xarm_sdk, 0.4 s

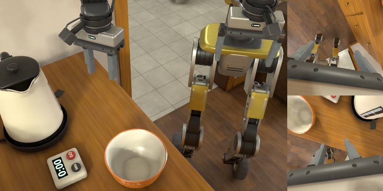R 412 -390 197, 10 1 -99, -24 -97 -3, 50. L 337 -52 229, 0 0 -100, 0 -100 0, 110. Camera 929 -184 675, -68 -13 -72, -19 98 0
right.set_servo_cartesian([412.4, -390.4, 196.6, -178.1, -5.7, -14.0])
right.set_gripper_position(386)
left.set_servo_cartesian([337.3, -52.2, 229.3, -180.0, 0.0, 0.0])
left.set_gripper_position(850)

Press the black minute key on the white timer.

right.set_servo_cartesian([475.5, -401.4, 168.2, -173.9, -12.0, -29.9])
right.set_gripper_position(0)
left.set_servo_cartesian([337.4, -52.2, 229.2, -180.0, 0.0, 0.0])
